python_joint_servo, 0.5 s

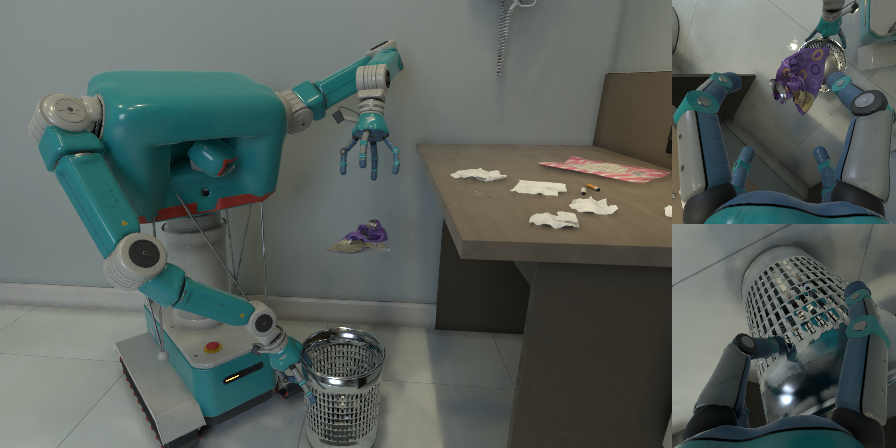R joints 58 3 -90 52 36 -28 17, 387 93 203, 17 46 -87, 31 82 49, 0, tips 0 -8 121, 75 0 122, 0 3 122, -83 0 119. L joints -17 119 45 133 -72 53 -88, 418 265 707, 29 -30 -91, -81 -58 -6, 105, tips 0 59 123, 59 0 123, 0 -59 123, -59 0 123. Torso joints 103. Camera 1132 -400 898, -74 59 -31, 62 78 0
right.servo_j([1.005, 0.044, -1.563, 0.911, 0.620, -0.490, 0.289])
right.gripper.move(0.000)
right.move_thumb(0.000, -0.008, 0.121)
right.move_index(0.075, 0.000, 0.122)
right.move_middle(0.000, 0.003, 0.122)
right.move_ring(-0.083, 0.000, 0.119)
left.servo_j([-0.292, 2.080, 0.789, 2.328, -1.248, 0.918, -1.533])
left.gripper.move(0.105)
left.move_thumb(0.000, 0.059, 0.123)
left.move_index(0.059, 0.000, 0.123)
left.move_middle(0.000, -0.059, 0.123)
left.move_ring(-0.059, 0.000, 0.123)
torso.move(0.103)

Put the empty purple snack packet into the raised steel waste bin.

right.servo_j([1.055, 0.152, -1.517, 1.178, 0.595, -0.638, 0.336])
right.move_thumb(0.000, 0.015, 0.104)
right.move_index(0.076, 0.000, 0.121)
right.move_middle(0.000, -0.031, 0.086)
right.move_ring(-0.085, 0.000, 0.118)
